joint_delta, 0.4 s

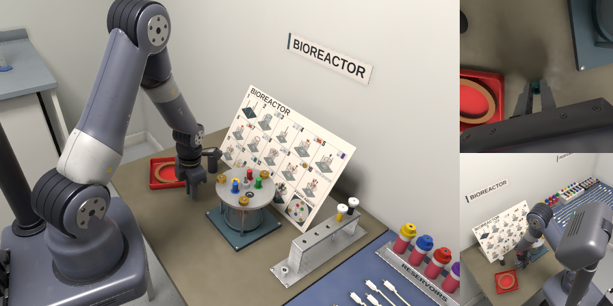R joints -31 45 109 1 27 21, 363 185 31, -1 0 -100, 17 -99 0, 16. Torso joints 577. Base. Camera 132 -557 772, 35 72 -60, 91 -42 2

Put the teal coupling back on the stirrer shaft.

R518362491498647484484
